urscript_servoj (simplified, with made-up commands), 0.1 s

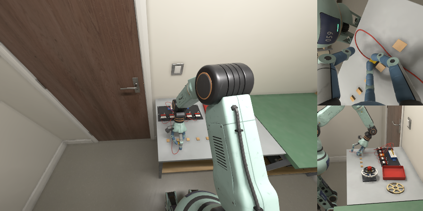R joints -7 38 107 4 61 5, 326 59 23, -54 0 -84, 84 -1 -54, 33, tips 0 -49 147, 11 5 146, -11 5 147. Torso joints 287. Base. Camera 51 205 688, 67 -4 -74, -6 -100 0
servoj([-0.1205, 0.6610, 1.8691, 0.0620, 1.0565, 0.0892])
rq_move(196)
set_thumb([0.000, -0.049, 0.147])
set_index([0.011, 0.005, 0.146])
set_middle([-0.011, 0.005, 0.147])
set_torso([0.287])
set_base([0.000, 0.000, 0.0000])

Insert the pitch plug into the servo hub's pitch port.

servoj([-0.1253, 0.5976, 1.9463, 0.0567, 0.9378, 0.0945])
rq_move(223)
set_index([0.000, 0.005, 0.142])
set_middle([-0.001, 0.004, 0.142])
